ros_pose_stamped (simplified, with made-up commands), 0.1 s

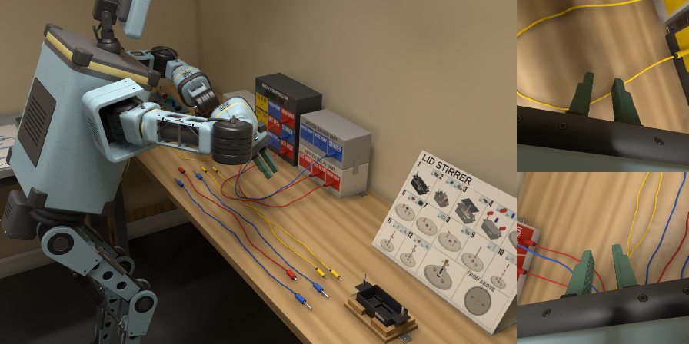R 429 -383 158, 36 -50 -79, -87 -48 -10, 25. L 487 80 84, 38 42 -82, 83 -54 11, 25. Base. Camera -405 -1685 970, 46 76 -47, 86 -52 0
right_pose: {position: {x: 0.4293, y: -0.3833, z: 0.1580}, orientation: {x: 0.805, y: -0.496, z: 0.300, w: 0.124}}
right_gripper: {position: 0.0255}
left_pose: {position: {x: 0.4875, y: 0.0796, z: 0.0844}, orientation: {x: -0.831, y: -0.469, z: -0.282, w: 0.096}}
left_gripper: {position: 0.0255}
base: {forward: 0.0000, left: 0.0000, turn_left: 0.000}

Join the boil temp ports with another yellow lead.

right_pose: {position: {x: 0.4210, y: -0.4368, z: 0.1450}, orientation: {x: 0.775, y: -0.542, z: 0.288, w: 0.150}}
left_pose: {position: {x: 0.4701, y: 0.0621, z: 0.0815}, orientation: {x: -0.800, y: -0.524, z: -0.265, w: 0.124}}
